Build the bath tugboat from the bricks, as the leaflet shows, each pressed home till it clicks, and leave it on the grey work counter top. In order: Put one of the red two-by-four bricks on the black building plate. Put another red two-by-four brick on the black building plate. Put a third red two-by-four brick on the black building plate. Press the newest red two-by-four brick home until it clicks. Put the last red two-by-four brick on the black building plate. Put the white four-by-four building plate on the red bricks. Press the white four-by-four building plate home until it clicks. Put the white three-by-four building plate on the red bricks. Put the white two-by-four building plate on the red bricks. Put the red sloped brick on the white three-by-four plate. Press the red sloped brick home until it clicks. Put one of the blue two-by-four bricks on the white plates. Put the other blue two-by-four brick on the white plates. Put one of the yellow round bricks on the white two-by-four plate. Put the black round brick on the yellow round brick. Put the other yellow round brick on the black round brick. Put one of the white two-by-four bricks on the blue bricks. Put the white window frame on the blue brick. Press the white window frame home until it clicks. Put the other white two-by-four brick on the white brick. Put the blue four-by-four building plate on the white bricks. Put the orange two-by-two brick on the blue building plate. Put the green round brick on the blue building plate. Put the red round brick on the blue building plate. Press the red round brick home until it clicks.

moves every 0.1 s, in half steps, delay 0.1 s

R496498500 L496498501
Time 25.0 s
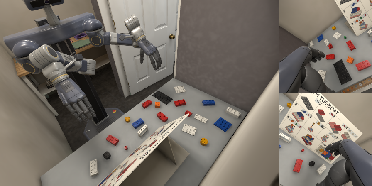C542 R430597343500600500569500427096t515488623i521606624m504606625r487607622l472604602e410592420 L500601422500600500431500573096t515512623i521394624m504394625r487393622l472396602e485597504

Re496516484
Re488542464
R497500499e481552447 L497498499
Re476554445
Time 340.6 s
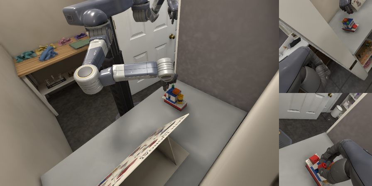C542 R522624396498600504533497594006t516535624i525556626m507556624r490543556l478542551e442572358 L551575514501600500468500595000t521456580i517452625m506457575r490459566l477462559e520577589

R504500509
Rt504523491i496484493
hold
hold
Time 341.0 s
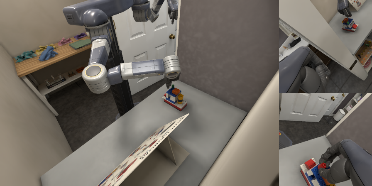C542 R525625400497600504529497596006t516535624i525556626m507556624r490543556l478542551e447572358 L551575514501600500468500595000t521456580i517452625m506457575r490459566l477462559e519577589

hold
R498516501499500498500
R497530499
R497530497499500498500t505523490i494484492m499492496
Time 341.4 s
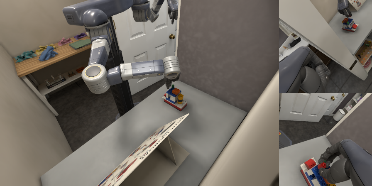C542 R525627400498600504529496596005t515536624i527556626m507556624r490543556l478542551e446574359 L551575514500600500468500595000t521456580i517452625m506457575r490459566l477462559e520577589

R497522499
R498514501499500498500
R498510501
hold
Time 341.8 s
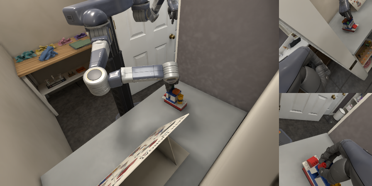C542 R525632399499600504529496596005t515536624i526556625m506556624r490543556l478542551e446576359 L551575514501600500468500595000t521456580i517452625m506457575r490459566l477462559e520577589

hold
R498506501
R498510501i494482493
R498512501e502500499
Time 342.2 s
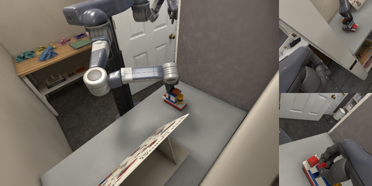C542 R525633399499600504529496596005t515536624i526556625m506555624r490543556l478542551e446577360 L550575514501600500468500595000t521456580i517452625m506457575r490459566l477462559e520577589

R498516501
hold
Rt502524490i496486494m500492496
hold
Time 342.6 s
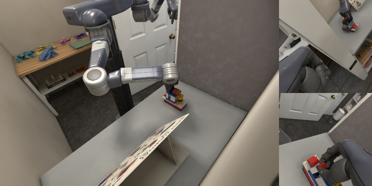C542 R525633400500600504529496596005t516535624i525556626m506554623r490543556l478542551e446576359 L550575514501600500468500595000t521456580i517452625m506457575r490459566l477462559e520577589

hold
R497518499
R497522499
hold
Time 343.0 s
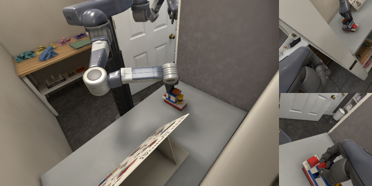C542 R525633400500600504529496596005t516535624i524557626m506554623r490543556l478542551e446577359 L550575514501600500468500595000t521456580i517452625m506457575r490459566l477462559e520577589

hold
hold
R497510499
R497502499
R498500501
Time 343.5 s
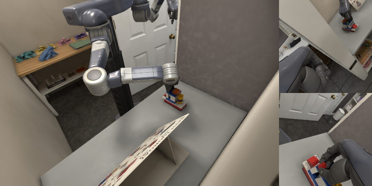C542 R525633400500600504529496596005t516535624i524557626m506554623r490543556l478542551e446577359 L550575514501600500468500595000t521456580i517452625m506457575r490459566l477462559e520577589

R498498501
R498498501500500500500
Rt502520493i497486495m499493496
Rt501516495i498488496m499494497
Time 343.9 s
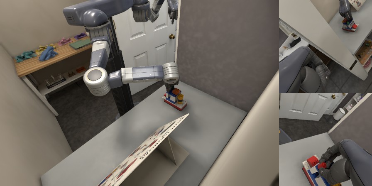C542 R525632399499600504529496596005t516536623i524558626m506555624r490543556l478542551e446576359 L551575514500600500468500595000t521456580i517452625m506457575r490459566l477462559e520577589

Rm500494497
hold
R496498501503500497500
R496498501504500494500
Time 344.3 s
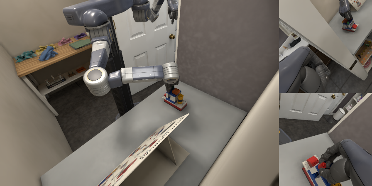C542 R525632400499600504529496596005t515535624i526557626m506555624r490543556l478542551e446576359 L551575514501600500468500595000t521456580i517452625m506457575r490459566l477462559e520577589

hold
R497502499
R497506499
R498510501
